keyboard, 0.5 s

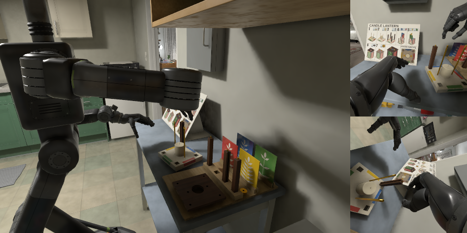R 55 327 882, 36 90 24, -49 -4 87, 18, tips 15 24 124, 15 71 125, 7 43 74, -10 40 66, -21 39 60. L -173 429 965, 64 71 -28, -63 28 -72, 96, tips 15 12 123, 21 -106 124, 4 -106 125, -13 -107 122, -28 -104 102. Base. Camera 540, -1 35 94, 100 2 0

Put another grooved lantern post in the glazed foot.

R> d63 f2 s99 k1 e6 x1 L> s1
